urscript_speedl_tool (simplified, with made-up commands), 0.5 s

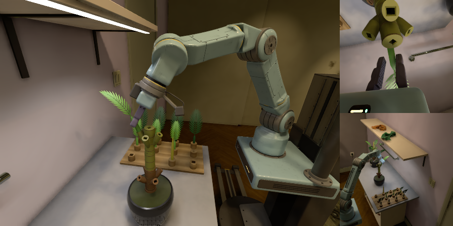R -89 188 386, -46 87 -16, 6 -15 -99, 23. Base. Camera 1313, 1 38 92, 100 -3 0

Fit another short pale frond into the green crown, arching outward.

speedl(in_tool([0.042, -0.038, -0.089, 0.06, -0.19, 0.06]), a=5)
rq_move(174)
set_base([0.000, 0.000, 0.000])
